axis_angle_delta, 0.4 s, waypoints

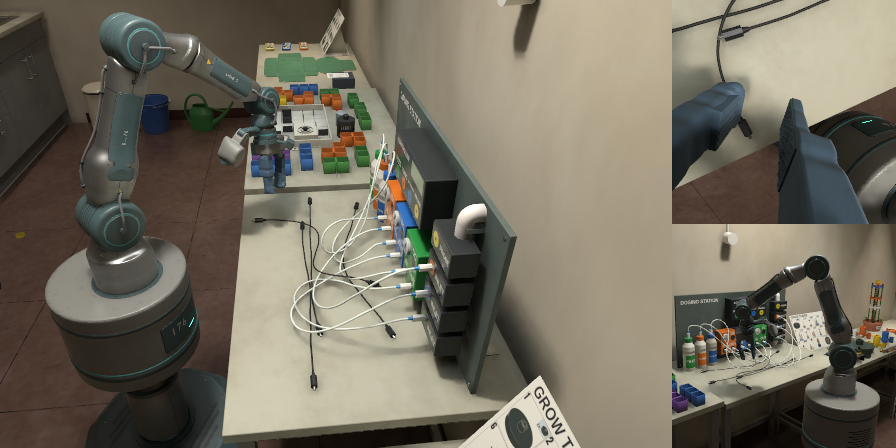R 284 351 147, 13 -23 -96, -24 -95 19, 34. Base. Camera 821 -759 849, -24 79 -56, 96 30 1

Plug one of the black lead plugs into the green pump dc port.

position: -2.8 2.4 -3.2; rotation: -0.20 0.27 0.94 25.5
base: 0.0 0.0 0.0
